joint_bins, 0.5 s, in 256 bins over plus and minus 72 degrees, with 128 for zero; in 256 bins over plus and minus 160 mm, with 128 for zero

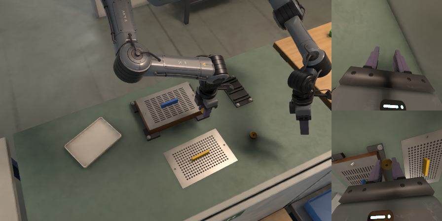R joints 75 15 -106 96 -71 -16 -99, 393 -39 85, 1 0 -100, 100 -3 1, 29. L joints 40 26 -34 76 -60 -64 -45, 645 251 141, 46 13 -88, 69 -68 25, 42. Torso joints 577. Base. Camera 924 -453 1087, -50 22 -84, 41 91 0

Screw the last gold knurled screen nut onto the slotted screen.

130 161 122 162 131 118 113 54 132 100 146 96 111 110 149 113 128 128 128 128
